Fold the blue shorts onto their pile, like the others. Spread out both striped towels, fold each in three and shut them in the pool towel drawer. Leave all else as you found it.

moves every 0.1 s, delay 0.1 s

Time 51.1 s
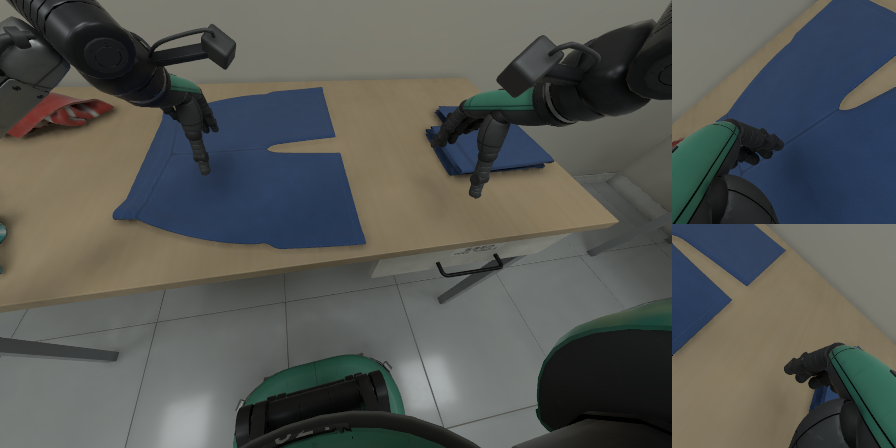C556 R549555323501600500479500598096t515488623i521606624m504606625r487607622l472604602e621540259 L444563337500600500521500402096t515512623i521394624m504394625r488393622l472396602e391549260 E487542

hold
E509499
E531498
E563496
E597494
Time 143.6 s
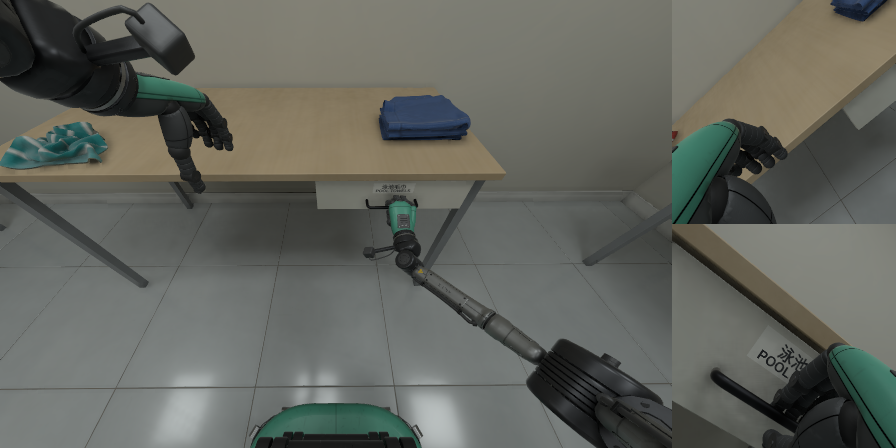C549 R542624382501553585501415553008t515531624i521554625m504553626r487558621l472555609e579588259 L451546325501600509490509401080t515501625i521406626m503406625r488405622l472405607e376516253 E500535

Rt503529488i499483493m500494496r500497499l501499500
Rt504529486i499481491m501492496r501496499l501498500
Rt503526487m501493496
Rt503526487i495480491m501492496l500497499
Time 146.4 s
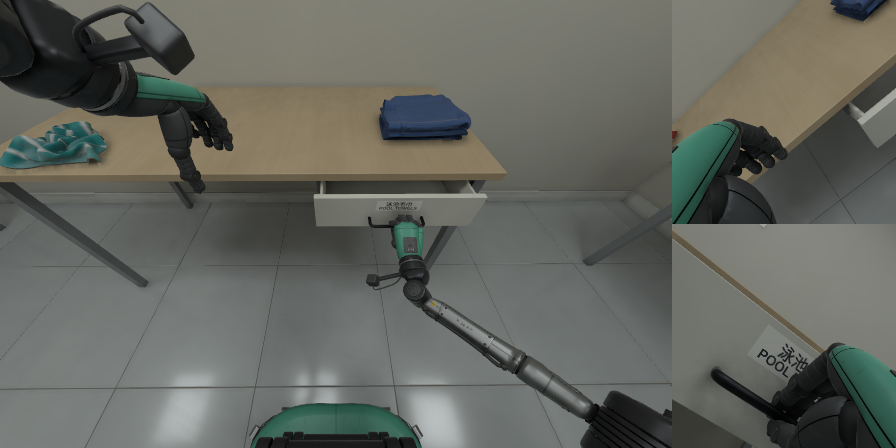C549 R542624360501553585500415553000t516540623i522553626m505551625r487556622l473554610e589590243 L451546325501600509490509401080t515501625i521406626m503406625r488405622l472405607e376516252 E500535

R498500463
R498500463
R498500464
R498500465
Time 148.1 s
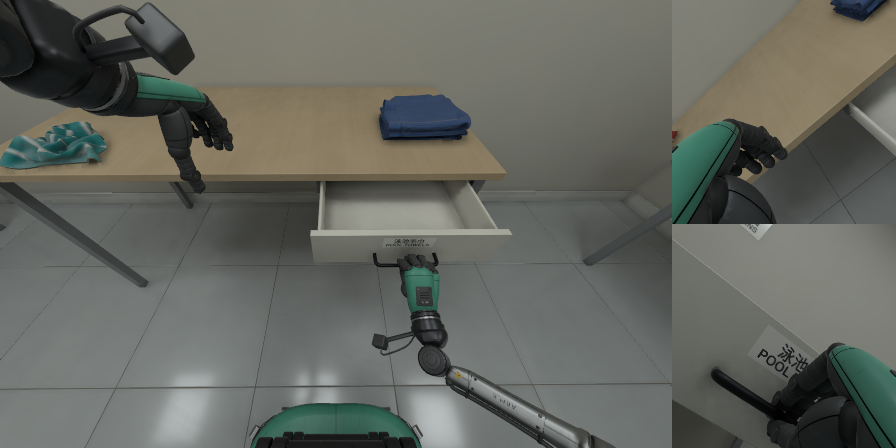C549 R542624328501553585500415553000t516540623i522553626m505551625r487556622l472554610e601585224 L451546325501600509490509401080t515501625i521406626m503406625r488405622l472405607e375516252 E500535

R498500483
R498500484
R498500487
hold
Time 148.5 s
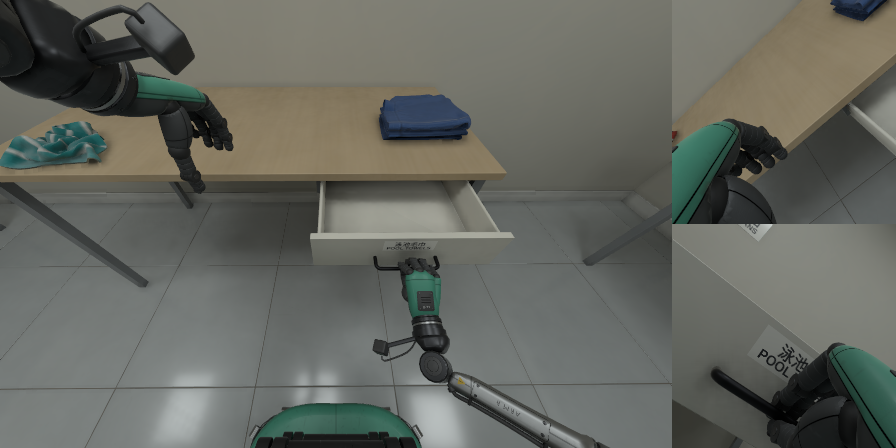C549 R542624325501553585500415553000t516540623i522553626m505551625r487556622l472554610e601584223 L451546325501600509490509401080t515501625i521406626m503406625r488405622l472405607e375516252 E500535

hold
R498500487
R498500482
R498500478
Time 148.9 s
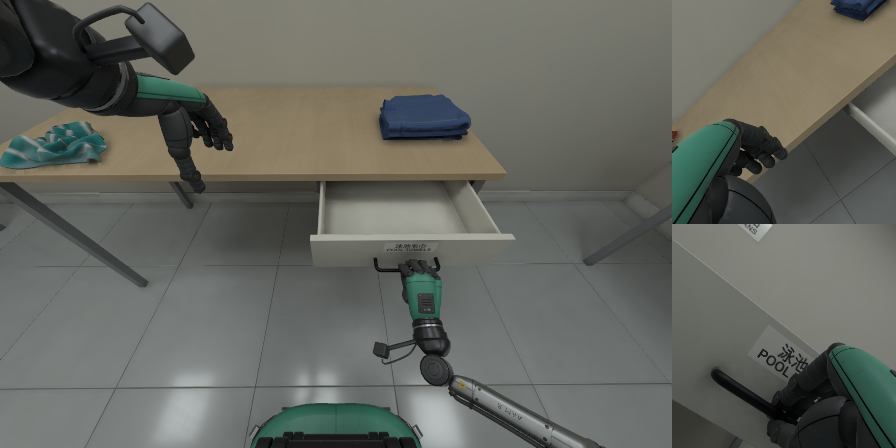C549 R542624324501553585500415553000t516540623i522553626m505551625r487556622l472554610e601584222 L451546325501600509490509401080t515501625i521406626m503406625r488405622l472405607e375516252 E500535

R498500477
R498500478
R498500481
R497500485
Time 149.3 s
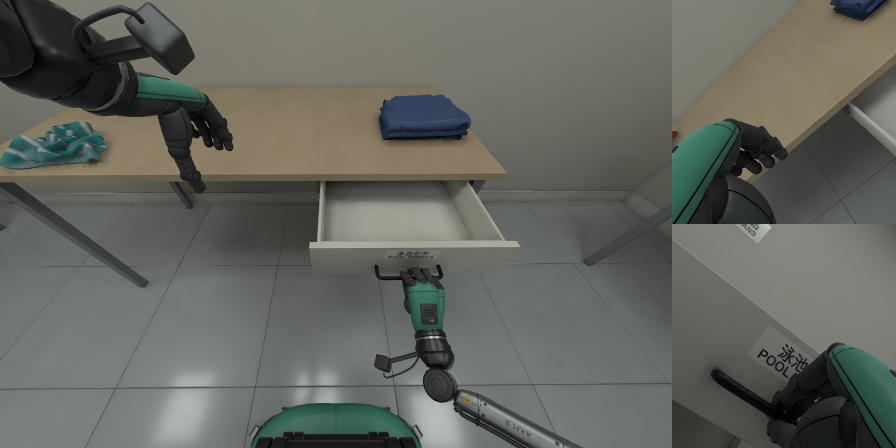C549 R542624318501553585500415553000t516540623i522553626m505551625r487556622l472554610e603582219 L451546325501600509490509401080t515501625i521406626m503406625r488405622l472405607e375516252 E500535

hold
hold
hold
R498500488
R498500485
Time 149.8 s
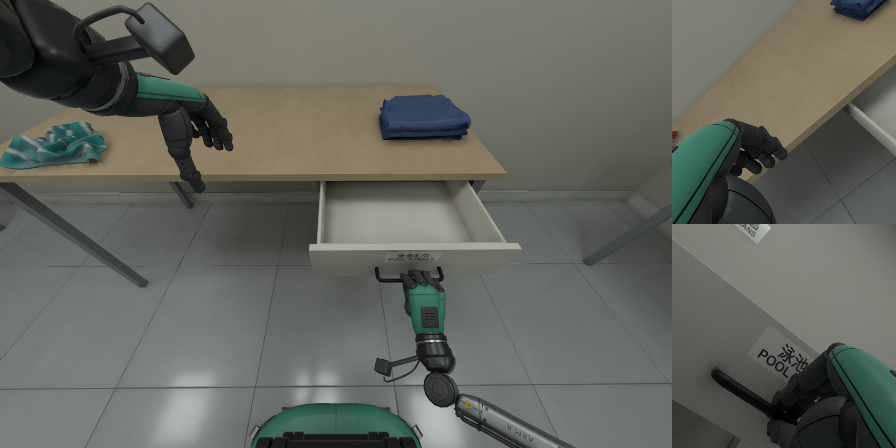C549 R542624318501553585500415553000t516540623i522553626m505551625r487556622l472554610e603582219 L451546325501600509490509401080t515501625i521406626m503406625r488405622l472405607e375516252 E500535

R497500482e504496497
R497500481
R498500481
R498500483
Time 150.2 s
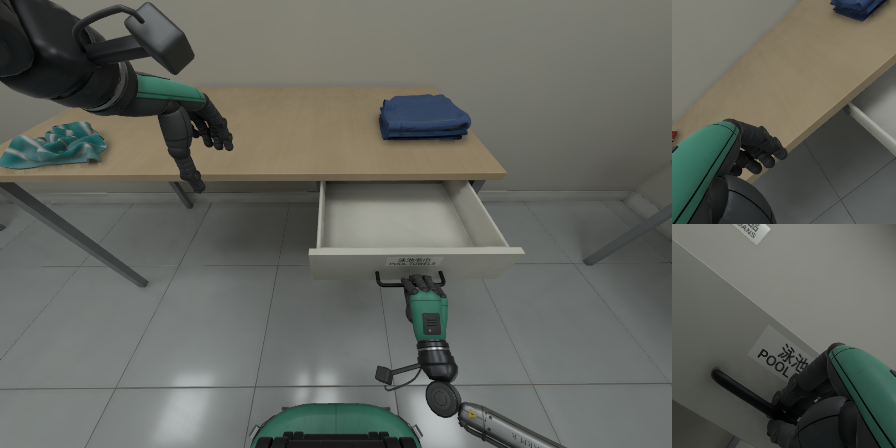C549 R541624313501553585500415553000t516540623i522553626m505551625r487556622l472554610e604581218 L451546325501600509490509401080t515501625i521406626m503406625r488405622l472405607e375516252 E500535

R497500486
hold
hold
hold
R498499493t503522490i497483493m500493496r501496499l500498499
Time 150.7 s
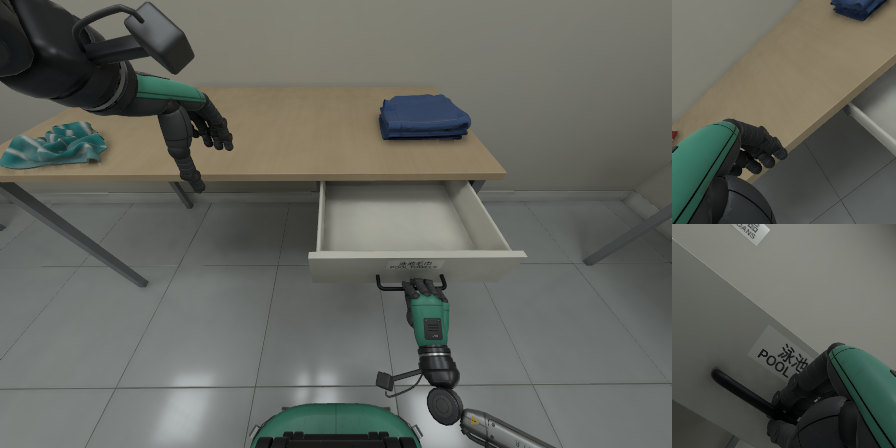C549 R541624312501553585500415553000t516540623i522553626m505551625r487556622l472554610e605580218 L451546325501600509490509401080t515501625i521406626m503406625r488405622l472405607e375516252 E500535

R499499496t501508497i499494498m500498499r500499500l500499500
R500499498t500499500i500501500m500501500r500501500l500501500
R500499499
R500499500r500501499l500501500
Rt500500499i500501500m500501500r500501500l500502500
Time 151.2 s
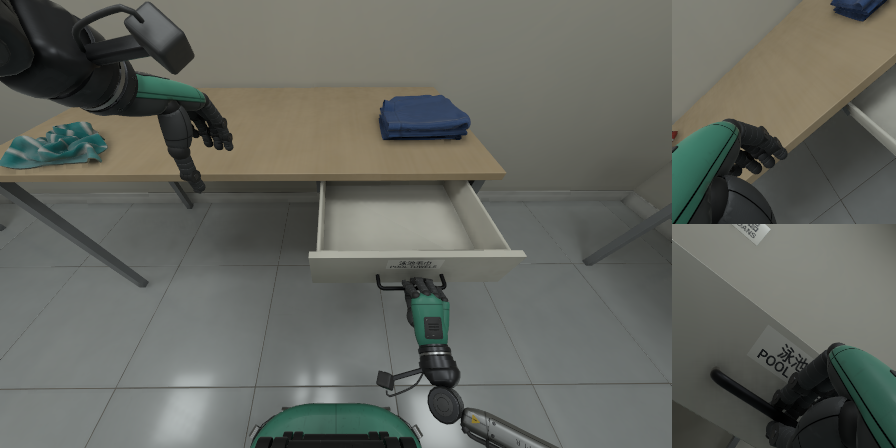C549 R542624313501553585500415553001t516537623i523555627m504553626r487557622l473555610e605580218 L451545325501600509490509401080t515501625i521406626m503406625r488405622l472405607e376516253 E500535

Rt500496500i500505500m500505500r500505500l500503500
Rt500488501i499513499m500515499r500509500l500512500
Rt500485501i499515500m500512499r500509500l500512500
Rt500491501i499508499m500509500
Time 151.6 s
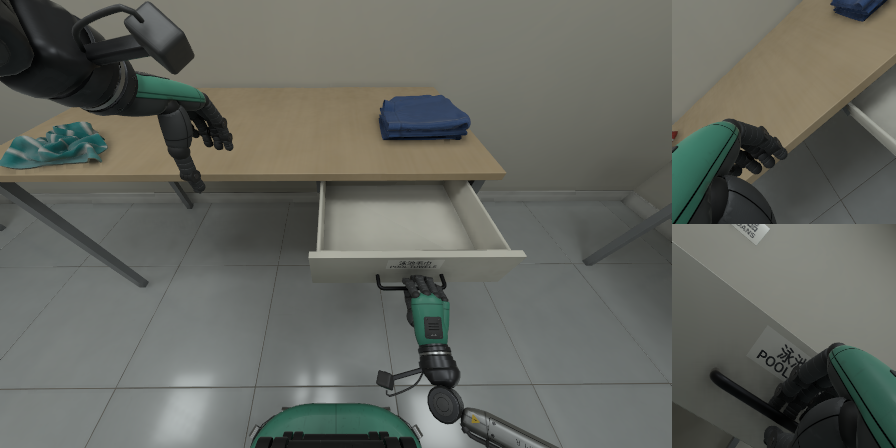C549 R542624313501553585501415553017t516530624i522563626m504562625r487564622l473563610e605580218 L451545325501600509490509401080t515501625i521406626m503406625r488405622l472405607e376516253 E500535

Rt499499500m500503500l500504499
Rt500501500i500501499m500503500r501502500l500504500
Rr501502500l500503500
Rt500498500i500503500m500503500r500503500l500504500
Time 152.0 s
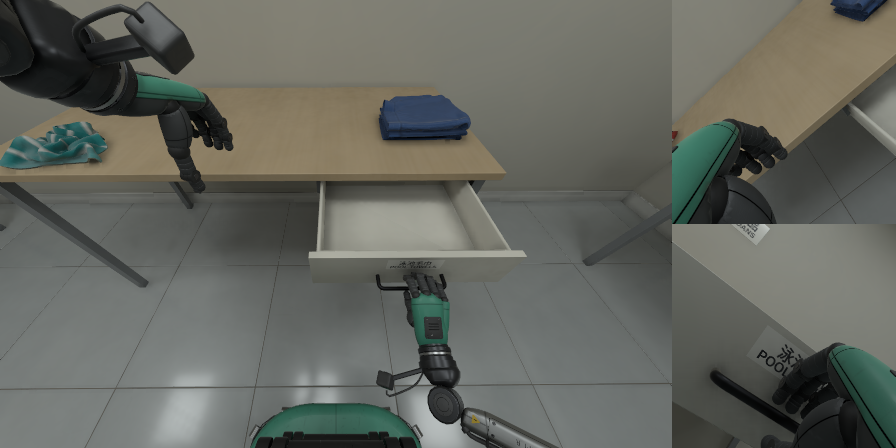C549 R542624313501553585501415553029t515525624i521569625m504569625r488569622l473571609e605580218 L451545325501600509490509401080t515501625i521406626m503406625r488405622l472405607e376516253 E500535

Rt500497500i500503500m500503500r500503500l500503500
R500500500
hold
Rt500497500i500503500m500503500r500503500l500503500
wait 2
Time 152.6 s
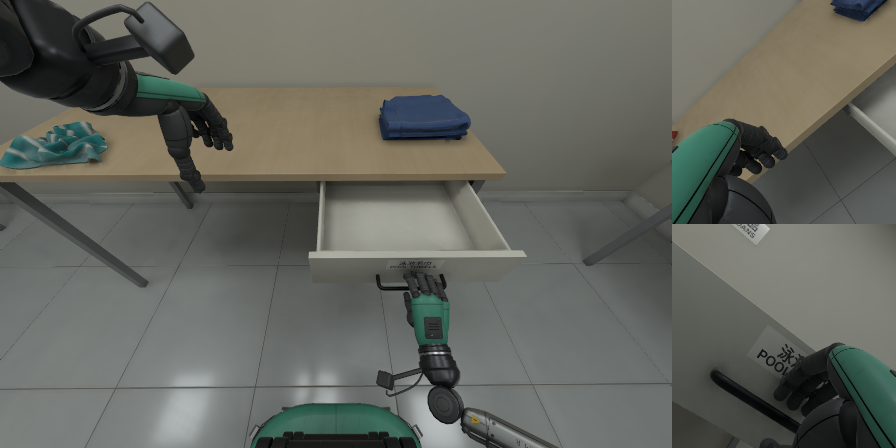C549 R542624313501553585501415553036t515522624i521572625m504572625r488572622l473575609e605580218 L451545325501600509490509401080t515501625i521406626m503406625r488405622l472405607e376516253 E500535

hold
Rt500498500i500501500m500501500r500501500l500501500
R502499498
R505497496499500500500i500501500m500502500r500502500l500502500
R508495493
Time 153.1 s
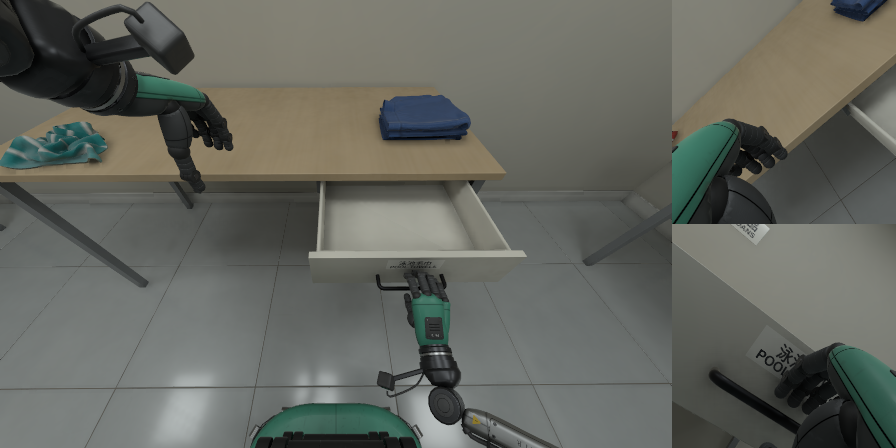C549 R542624312501553585501415553041t515519624i522575625m504575625r488575622l473577609e605580218 L451545325501600509490509401080t515501625i521406626m503406625r488405622l472405607e376516253 E500535

R511493492499500500500t500498500i499502500m500502500r500502500
R512492493
R512491495l499501500
R512489498
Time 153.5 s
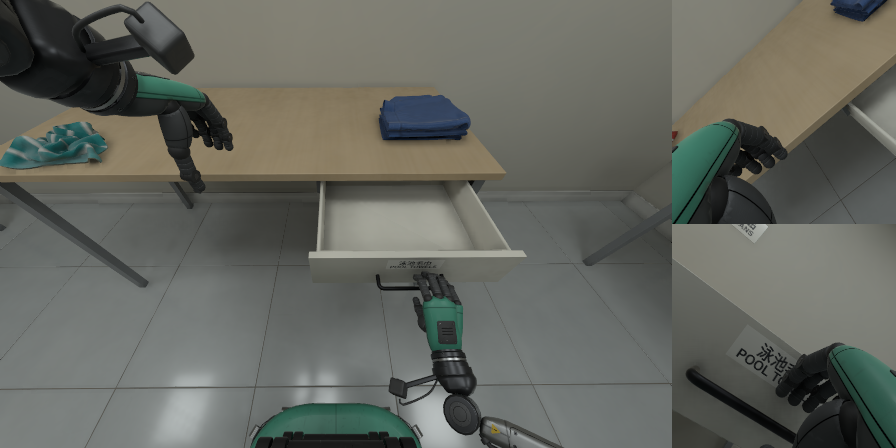C549 R547621309501554584501416554045t515517624i521577625m504577625r487577622l473579609e609575217 L451545325501600509490509401080t515501625i521406626m503406625r488405622l472405607e376516253 E500535

R513486500t500499500i500501500m500501500r500501500l500501500
R514483501500499500500
R514480501m500501500r500501500l500501500
R514477501501498500500r500501500
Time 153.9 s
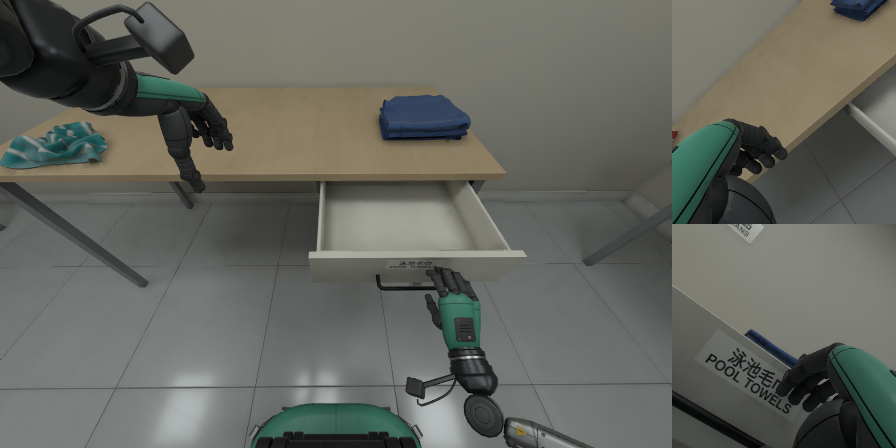C549 R553614309500554584500416554047t515516624i521578625m504578625r487578622l473580609e616565218 L451545325501600509490509401080t515501625i521406626m503406625r488405622l472405607e376516253 E500535

R514475501t500499500i500501500m500501500r500501500l500501500
R513474502501498500500
R512475502t500498500i500501500m500501500r500501500l500501500
R509476502
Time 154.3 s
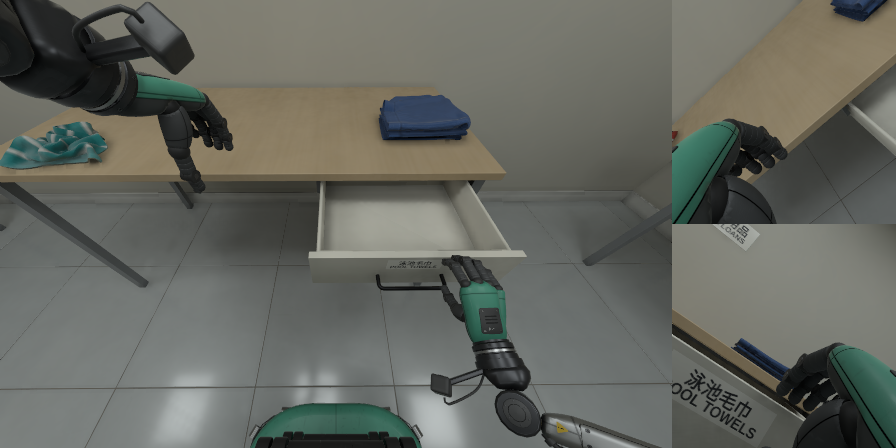C549 R558603310497553585499415553048t515515624i521578625m504579625r487579622l473581609e622552222 L451545325501600509490509401080t515501625i521406626m503406625r488405622l472405607e376516253 E500535

R507477502t500497500i500502500m500502500r500503500l500502500
R505479504499499500500
R504481508498499499500i500503500m500502500l500502500
R503482514496500499500t501498500i500503500m500502500r500502500l500502500
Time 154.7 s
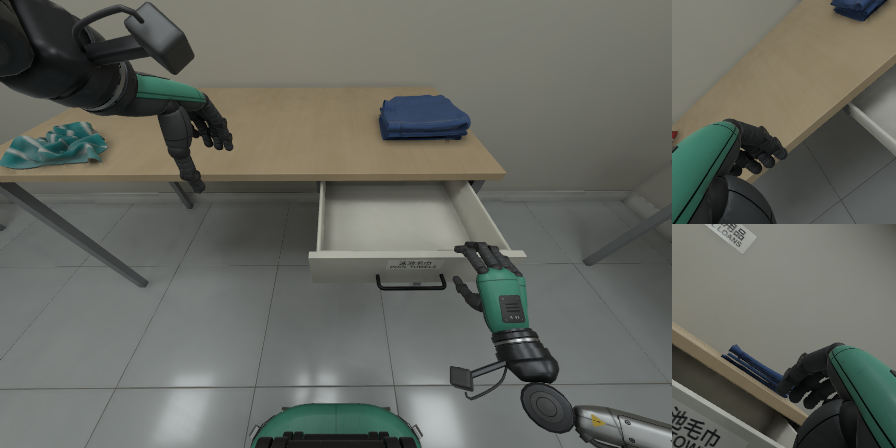C549 R561595311497554584498416554053t514513624i521580625m504580625r487581622l473583609e624543225 L451545325501600509490509401080t515501625i521406626m503406625r488405622l472405607e376516253 E500535

R502483518494500500500m500502500r500502500l500502500
R501483521492500500500t500497500i500503500m500503500r500503500l500503500
R502483524490500499500i500502500r500502500l500502500
R502483525489500499500t500497500i500503500m500503500r500503500l500503500
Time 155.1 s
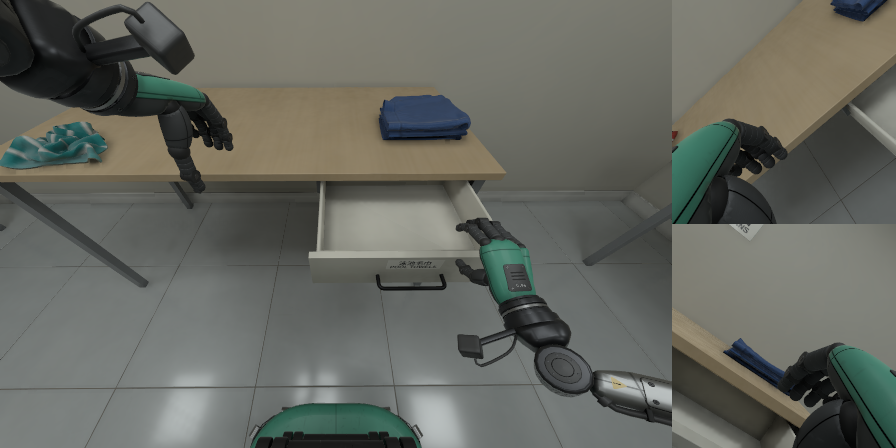C549 R561588319497562578498422562058t515510624i521584625m504583625r487584622l473587609e625534229 L451545325501600509490509401080t515501625i521406626m503406625r488405622l472405607e376516253 E500535

R501482525489500500500r500502500l500501500
R500482523488500500500t500497500i500503500m500503500r500503500l500502499
R500482521488500499500i500501500m500502500r500501500l500501500
R500481516489500499500t500496500i500503500m500504500r500503500l500503499
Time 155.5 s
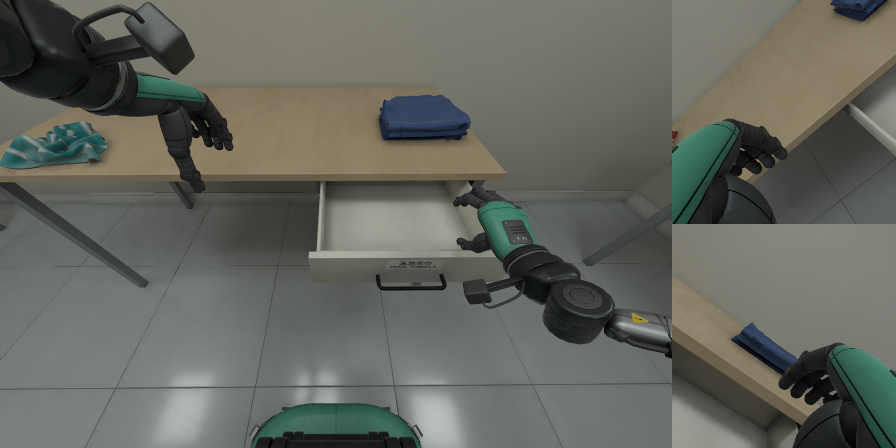C549 R562581329498575566497434575064t515508624i521587625m504586625r487587622l473589609e625527230 L451545325501600509490509401080t515501625i521406626m503406625r488405622l472405607e376516253 E500535

R500480512490500500500t500498500i500501500m500502500r500501500l500501500
R499478508491501500500t500497500i500503500m500503500r500503500l500502499
R498476505491501500500m500501500
R496473504490501500500i500502500m500502500r500503500l500502499
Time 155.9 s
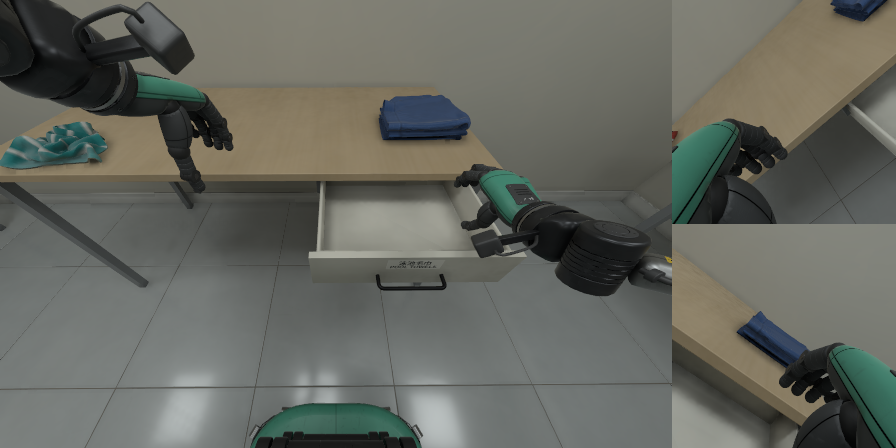C549 R562571334499585553497447585071t515504624i521589625m504590625r487590622l473590609e625526231 L451545325501600509490509401080t515501625i521406626m503406625r488405622l472405607e376516253 E500535

R496471504490501500500e497556505
R494471503490501500500t500498500i500501500
R491469504490500499500i500502500m500501500r500501500
R489469503489499499500m500501500l499504499
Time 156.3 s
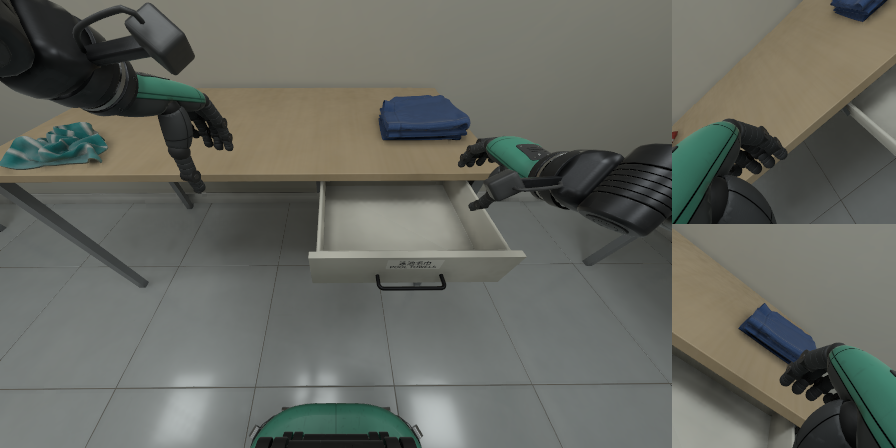C549 R559559335499592540499460592074t515502624i521591625m504591625r487592622l473590609e622548238 L451545325501600509490509401080t515501625i521406626m503406625r488405622l472405607e375516253 E500535

R489468503490500499500m500502500r500501500
R490469503491501500500t500499500i500501500r500501500l499504499
R491471502491501500500t500498500i500501500r500502500
R492474502492501499500i500501500m500501500l500501499
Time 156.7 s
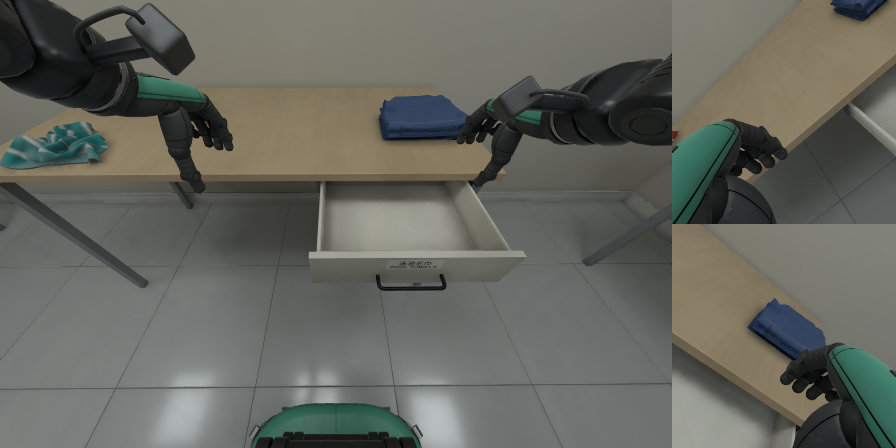C549 R555548335499596527499473596076t515502624i521592625m504593625r487593622l472594608e616552252 L451546325501600509490509401080t515501625i521406626m503406625r488405622l472405607e376516253 E500535

R492477502494501499500i500501500m500501500l500502499
R494481501495500500500t500499500i500502500m500502500r500501500
R495485500496500500500m500501500
R497492500i500501500
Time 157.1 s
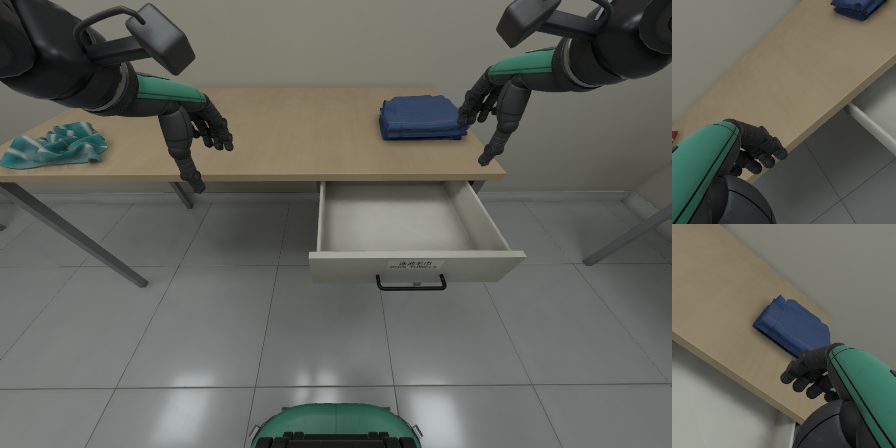C549 R552539336500598518500482598079t515500624i521594625m504594625r487594622l473593608e608549267 L451546325501600509490509401080t515501625i521406626m503406625r488405622l472405607e376516253 E500535

R499497500
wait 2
B501502500
B502510500
B504521500
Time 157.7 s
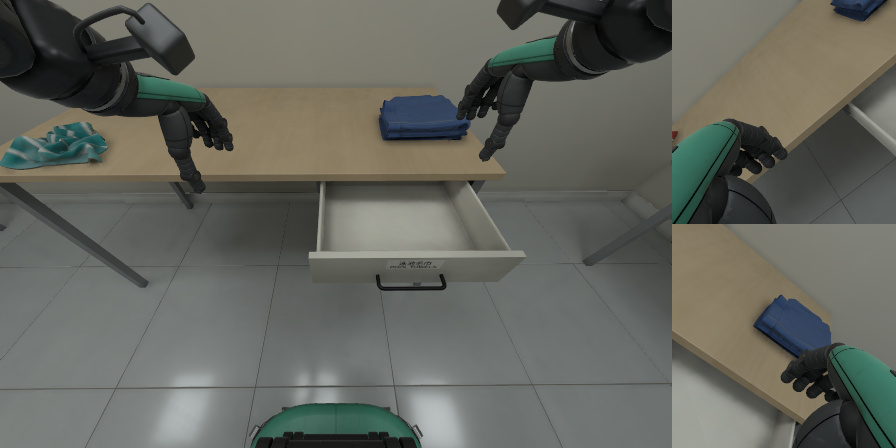C549 R552538336500598517500483598080t515500624i521594625m504594625r487594622l473593608e607549268 L451545325501600509490509401080t515501625i521406626m503406625r488405622l472405607e375516253 E500535

B507532499
B509542499
B511551500
B513558500
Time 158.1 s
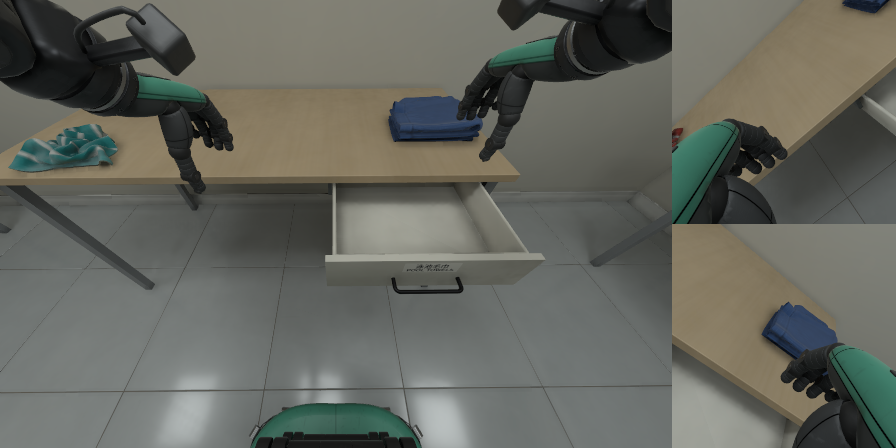C549 R552538336500598517500483598080t515500624i521594625m504594625r487594622l473593608e604549269 L451545325501600509490509401080t515501625i521406626m503406625r488405622l472405607e372516253 E500535

B514562499
B514565499
B514566499
B514565499
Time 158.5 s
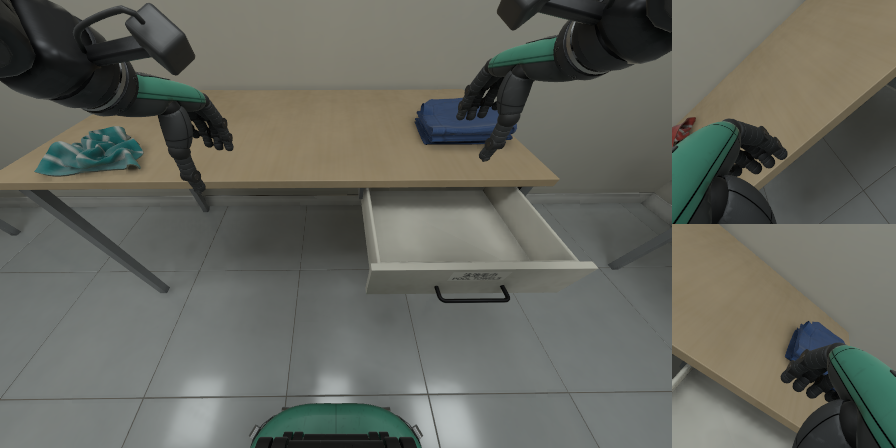C549 R552538336500598517500483598080t515500624i521594625m504594625r487594622l473593608e608549268 L451546325501600509490509401080t515501625i521406626m503406625r488405622l472405607e375516253 E500535

B514562499
B513558500
R502500500 B511551500
B509543499
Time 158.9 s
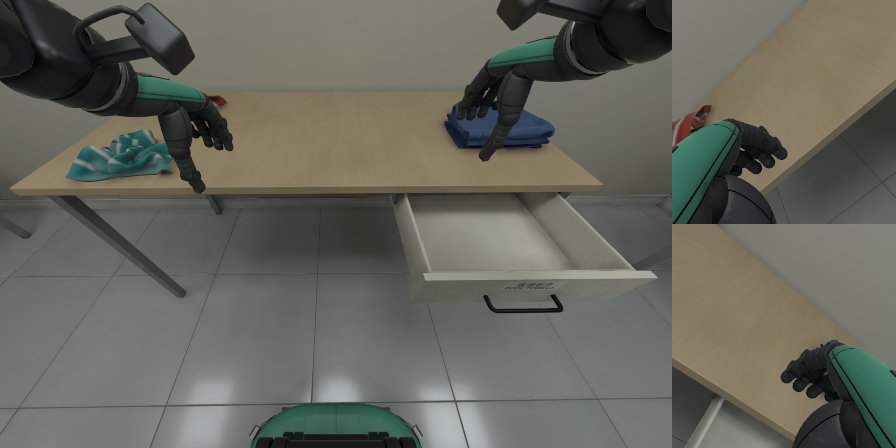C549 R552538336500598517500483598080t515500624i521594625m504594625r487594622l473593608e608549268 L451546325501600509490509401080t515501625i521406626m503406625r488405622l472405607e376516253 E500535

B507534499
B505523500
B503512500
B502505500
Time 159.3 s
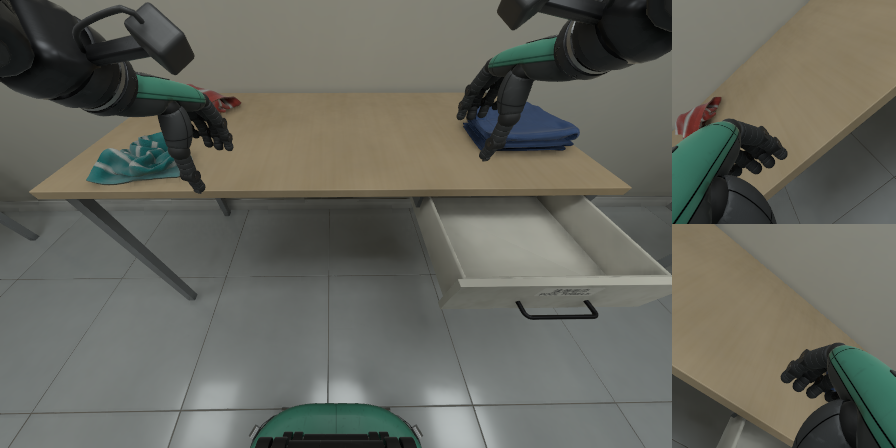C549 R552538336500598517500483598080t515500624i521594625m504594625r487594622l473593608e609549268 L451546325501600509490509401080t515501625i521406626m503406625r488405622l472405607e376516253 E500535

B504507500
B508513500
B513522500
B518529500
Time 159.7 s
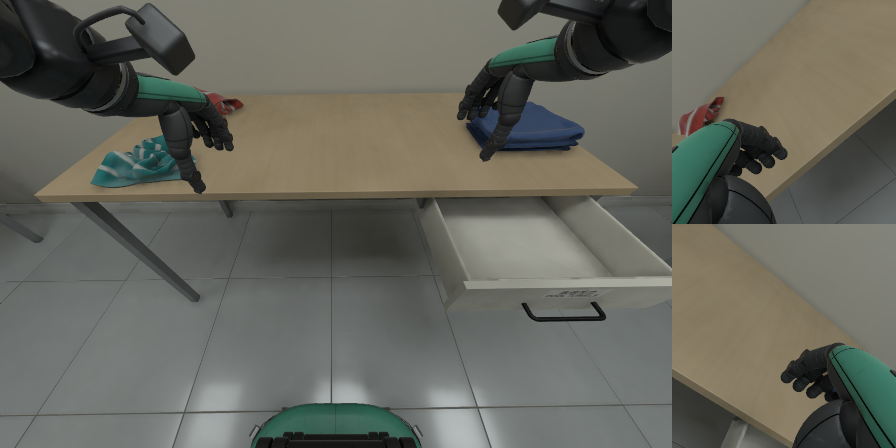C549 R552538336499598518500482598080t515500624i521594625m504594625r487594622l473593608e606549268 L451545325500600509489509401080t515501625i521406626m503406625r488405622l472405607e374516254 E500535

B522536500
B525541500
B528546500
B530550500
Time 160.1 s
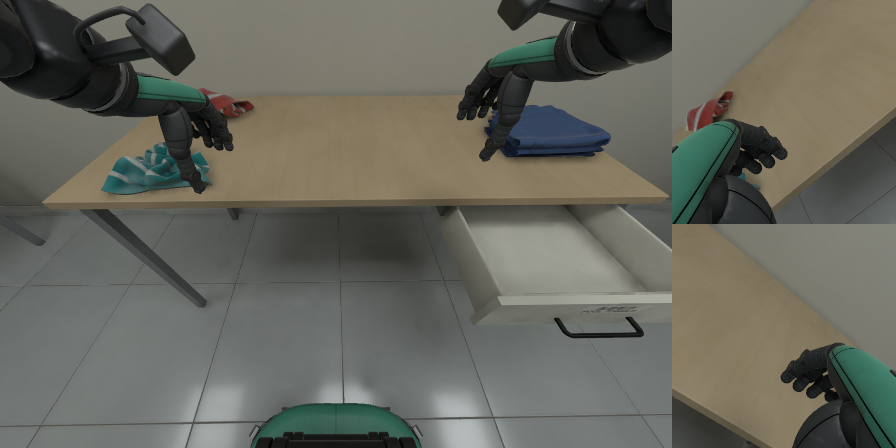C549 R552538336500598517500483598080t515500624i521594625m504594625r487594622l473593608e607549268 L451545325501600509490509401080t515501625i521406626m503406625r488405622l472405607e375516253 E500535

B533554499
B535557499
B537560500
B537561500
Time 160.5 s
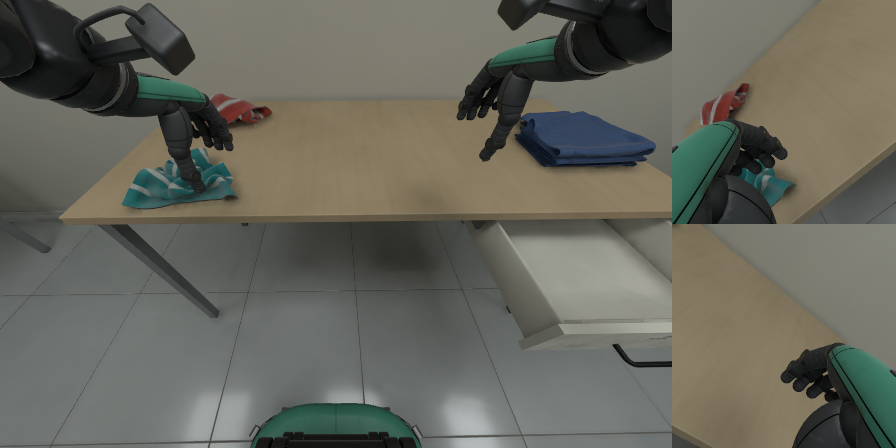C549 R552538336500598517500483598080t515500624i521594625m504594625r487594622l473593608e604549270 L451545325501600509490509401080t515501625i521406626m503406625r488405622l472405607e372516255 E500535

B538562500
B537562500
B537561500
B536558500
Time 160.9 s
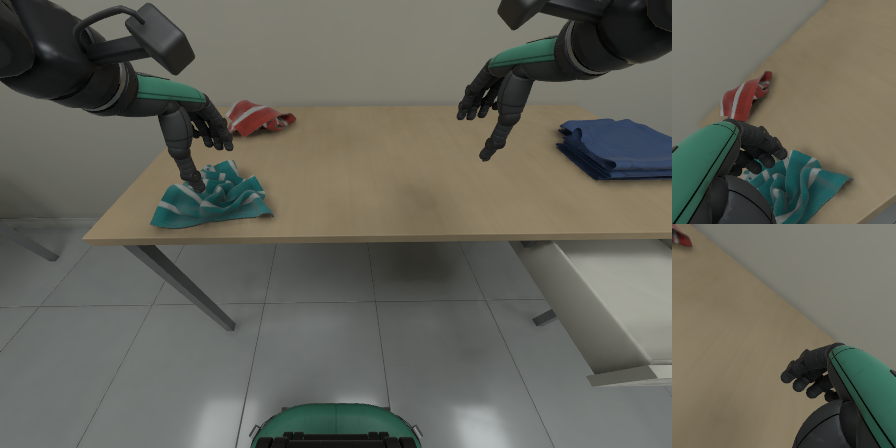C549 R552538336500598517500483598080t515500624i521594625m504594625r487594622l473593608e605549270 L451546325501600509490509401080t515501625i521406626m503406625r488405622l472405607e372516255 E500535

B534555500
B531552500
B529548499
B526542499
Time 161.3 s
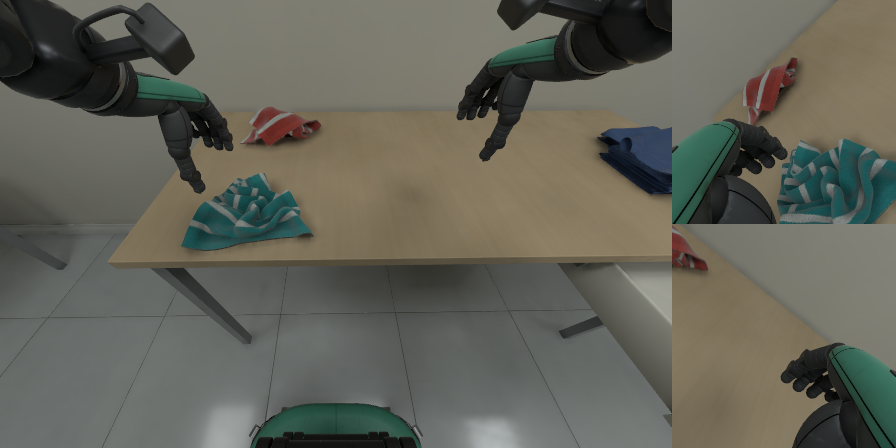C549 R552538336500599517500483599080t515500624i521594625m504594625r487594622l473593608e608549267 L451546325501600509490509401080t515501625i521406626m503406625r488405622l472405607e376516252 E500535

B522536500
B518531500
B515524500
B511517500
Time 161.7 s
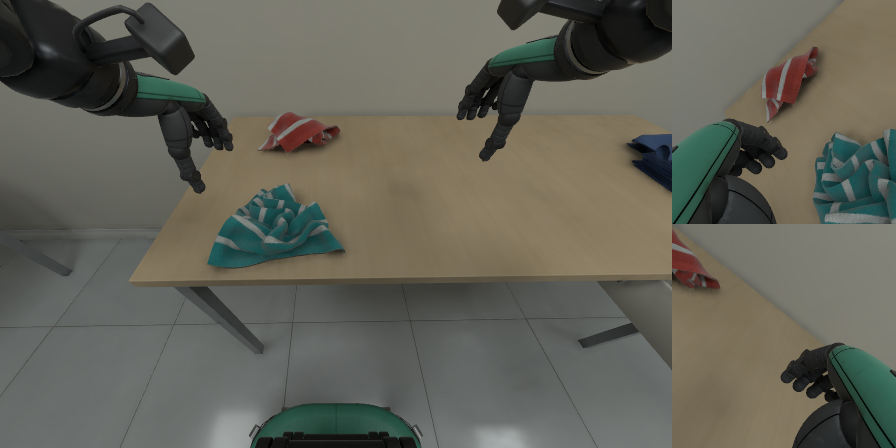C549 R552538336500599517500483599080t515500624i521594625m504594625r487595622l473593608e608549267 L451546325501600509490509401080t515501625i521406626m503406625r488405622l472405607e376516252 E500535

B506510500
hold
hold
hold
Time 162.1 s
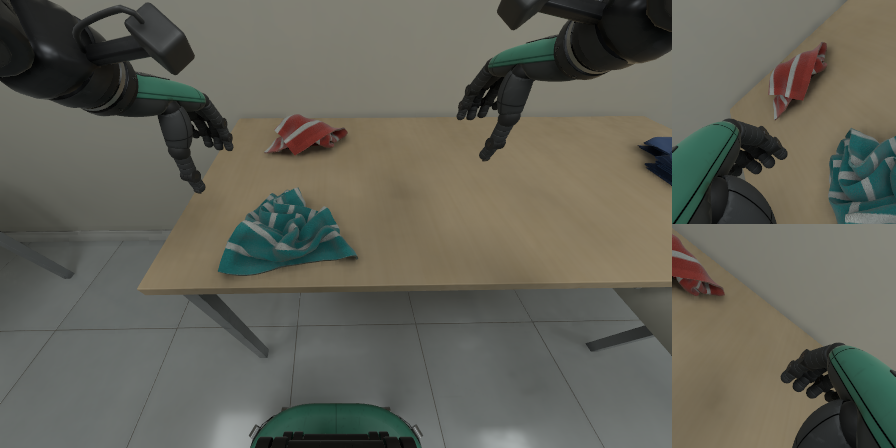C549 R552538336500599517500483599080t515500624i521594625m504594625r487595622l473593608e608549268 L451546325501600509490509401080t515501625i521406626m503406625r488405622l472405607e376516252 E500535

hold
hold
hold
hold
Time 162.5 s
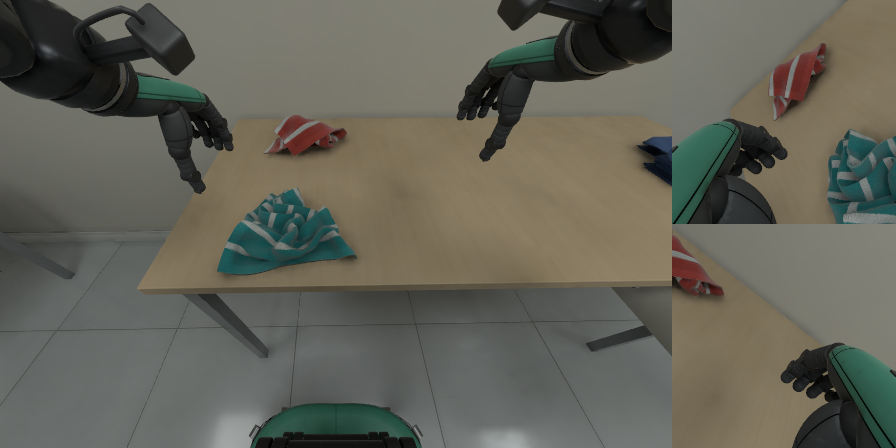C549 R552538336500598517500483598080t515500624i521594625m504594625r487595622l473593608e608549268 L451546325501600509490509401080t515501625i521406626m503406625r488405622l472405607e376516253 E500535

hold
R495503498500498500500t500501500i500498500m500499500r500499500l499501500 L500502499500501500500t500499500m501501500r500501500l500501500
R489507497499496500500t500503500i500497500m500497500r500498500l499500500 L499506498500502500500t500493500i500503500m501502500r500503500l500502501
R485510496499495499500t500506501i500498500m500499500r500497500 L498509497499503500500t500499500i500501500r500502500l500499500
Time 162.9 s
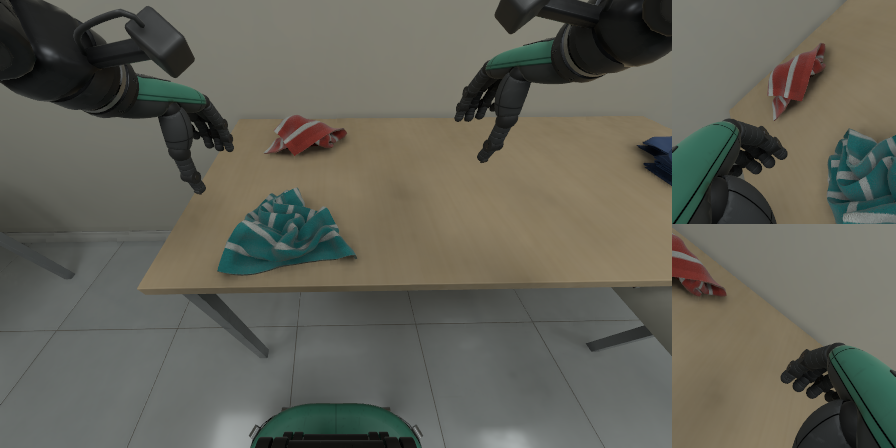C549 R550540335499599517497483599077t515501624i521593625m504593625r487594622l472593608e607550268 L451547325501600509488509401077t515499625i521407626m504407625r488407622l472406607e375516252 E500535

R483511496499494499500t501511501i500496501m500497500r500496500l500498501 L498509497499504500500t500496500i500502500m500502500r500503500l500503501
R480513495498493500500t500502500i500499500m500499500 L498510496499504500500t500486500i500508500m500506500
R477515494498492500500t500506500i500496500m500498500r500497500l500498501 L498512496499504500500t500497500i500504500m500504500r500504500l500503501
R476517493498491499500t500498500i500500499m500498500 L498513496499505500500t500498500i500501500
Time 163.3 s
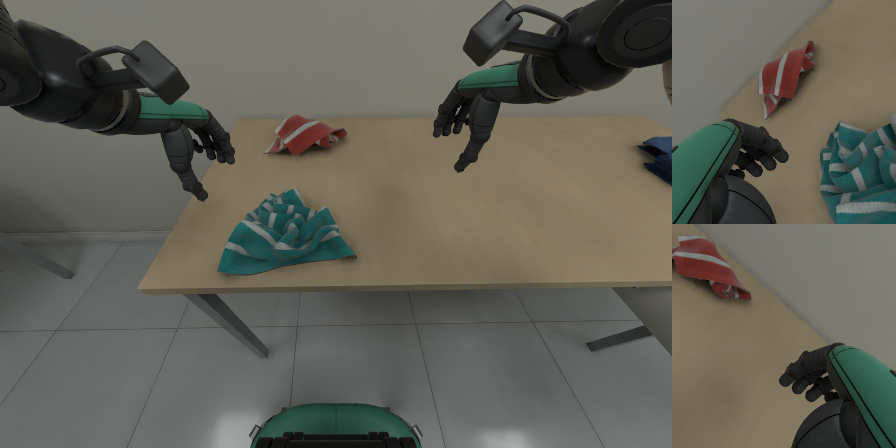C549 R543544333499599515489485598068t515507625i521590626m504591625r487590622l472592608e606552269 L450551324501600507483507402063t515490625i521412626m504411625r488409622l473411609e374518250 E500535

R474517493498491499500t500499500i500501500m500499500r500497500l500498501 L498514495499506501500t500504500i500501500m500502500l499500500
R473518493498490500500t500505500i500497500m500498500 L498514495499506501500r500502500l499497499
R472519493498490500500t500501500i500497500m500498500l500498500 L497515495499506500500t500499500i500501500m500502500r500503500l499500500
R472520493497490499500t500503500i500498500r500498500l500498500 L497516495499506500500
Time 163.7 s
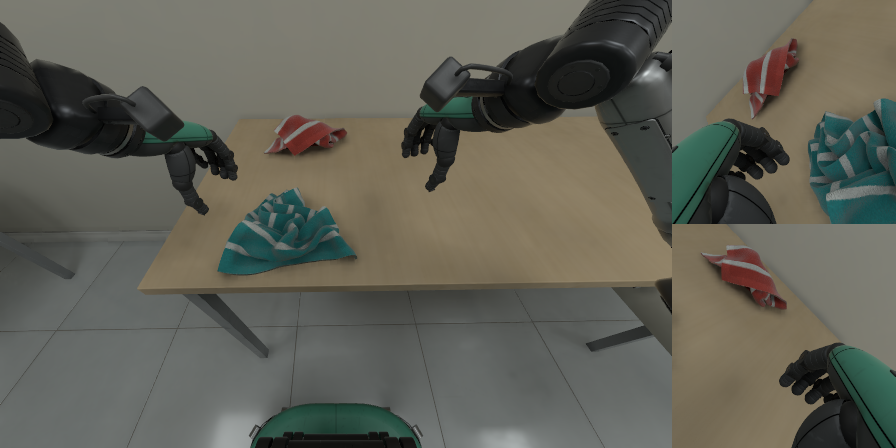C549 R530553330498599511473489596063t515510625i521587625m504589625r487587622l473589609e601557272 L449558321501600505474506404064t515492625i521414626m504414625r488413622l473413610e372522246 E500535

R471519493497490499500t500512499i500493500m500495500r500497500l500497500 L497515495499506500500t500490499i500504500m500502500r500503500l500502499
R472519493498490499500t500501500i500496500 L498515495499506500500t500498500i500503500m500503500l500500499
R472519493498490500500t500504500i500496500m500497500r500497500l500497500 L498515495499506500500t500492500i500505500m500504500r500503500l500502499
R473518493498490500500t500495500m500497500 L498515495499505500500t500502500i500501500m500502500l499500500
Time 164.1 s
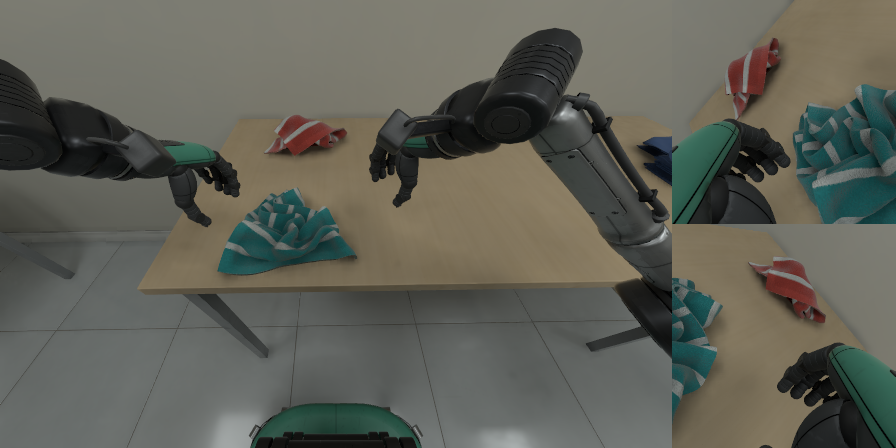C549 R518562327498600507459493591054t515515625i521582625m504584625r487584622l473585609e596561274 L448564319501600504465504406055t515486625i521417626m504417625r488416622l473415609e371525243 E500535

R473518493498490500500t500499500i500498500r500498500l500498500 L498514495499505500500t500496500i500502500r500503500l500502500
R475517493498491499500t500501500m500499500r500498500l500498500 L498513496499505501500t500490498i500505499m500503499l500502500
R477515494498492499500t500508499i500496500m500499500r500496500l500497500 L498512496499505501500t500499500i500504500m500504500r500503500l500503500
R479513495498493500500t500500499i500499500 L498511496500505500500t500497500i500503500l500502500
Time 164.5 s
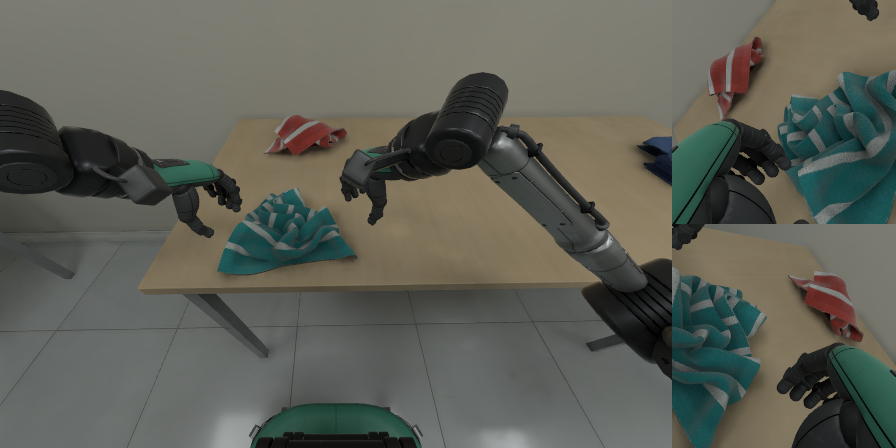C549 R508568325499600504448496586052t515515625i521581625m504582625r487582622l473583609e591563276 L448569318501600503459503409045t515480624i521421625m504419625r488419622l473417609e370526241 E500535

R481512495498493500500t500508499i500495500m500496500r500497500l500497500 L498511496499504500500t500504500i500502500r500502500
R484510496499494500500t500499501i500498500m500498500r500498500 L499508497499503500500t500499500m499500500r500502500l500502500
R488509497499496500500t500502501 L499506498500502500500t500502500m500502500
R493505498500498500500t500497501m500497500 L500504499500501500500m500502500
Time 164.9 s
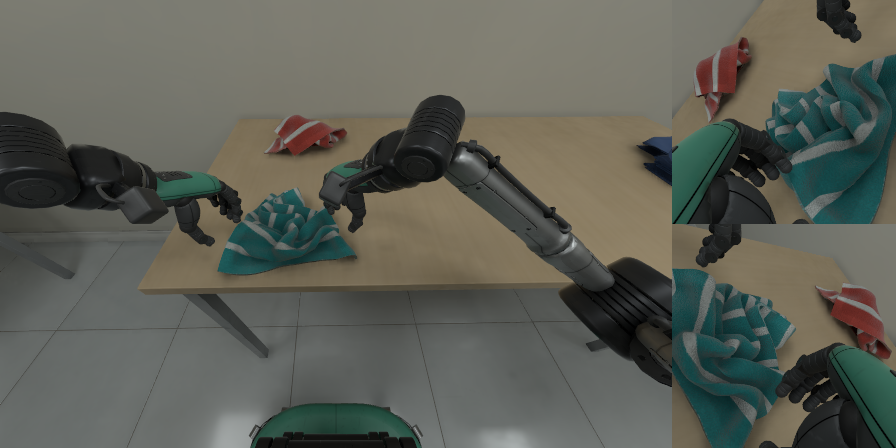C549 R500574323499600501440498580045t515519625i521577625m504580625r487578622l473580609e586566278 L447574316501600502454502411044t515482624i521423625m504422625r488422622l472420609e370528239 E500535

R498501499500499500500t500498500 L500501499
hold
hold
hold
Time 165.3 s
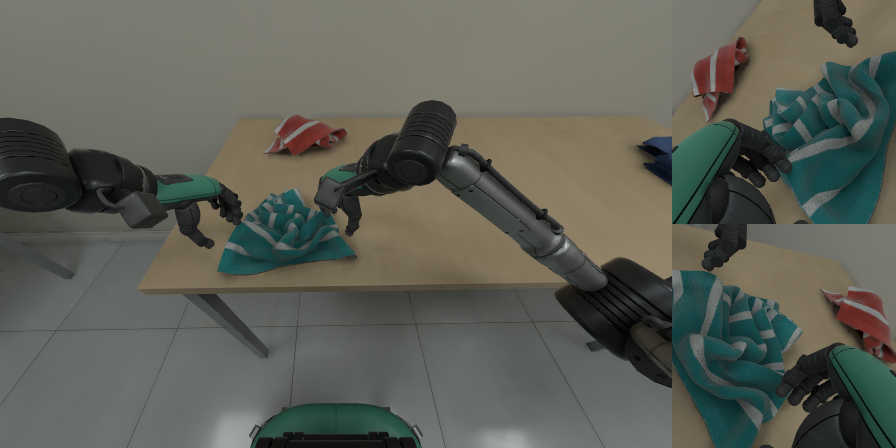C549 R500574323499600501439498580045t515517625i521577625m504577625r487578622l473579609e586566278 L447574316501600501454502411044t515483624i521423625m504423625r488422622l472420609e370528238 E500535

hold
R501506499t500501500i500499500m500499500r500499500l500499500 L500506499500497500500t500497500i500501500r500502500l500501500
R502512498t500502500i500498500m500498500r500498500l500498500 L499512498500494500500t500493500i500503500m500502500r500503500l500502500
R502517498t500505500i500497500m500499500 L499517498501492500500t500498500i500501500m500501500l500502500
R502518498501500501500t500502500m500498500r500498500l499498500 L498519498501491500500t500493499i500504500m500503500r500502500l500502500
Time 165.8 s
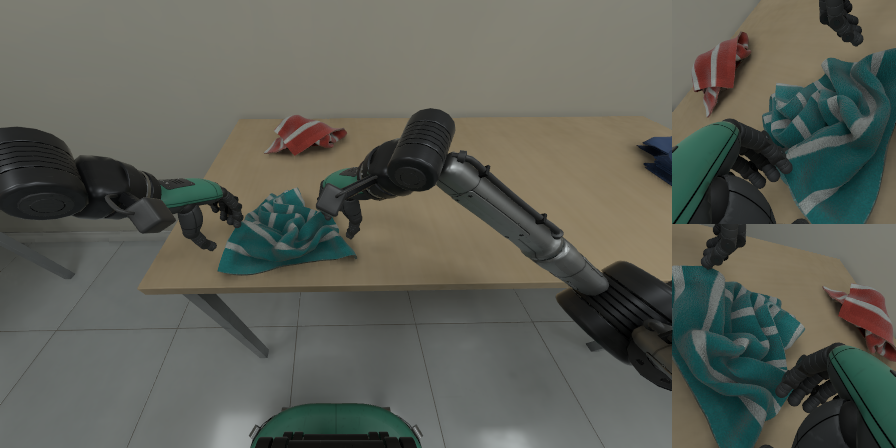C549 R500577322499600501440499580044t515517625i521576625m504576625r487577622l473579609e587567277 L447577316501600501457502410041t515480624i521425625m504424625r488424622l472421609e370528238 E500535

R502519498t500505499i500497500 L498520498500490500500t500501500i501500500m499500500r500503500l500503500
R502519499t500501500i500499500m500498500r500498500l500498500 L499520498500491500500i500501500m500502500r500502500l500502500
R502517499t500504500i500498500m500499500r500495500l500495500 L499518498500493500500
R502514499t500499500i501500500m500499500r500499500l500499500e506502494 L499514499501495500500i500501500
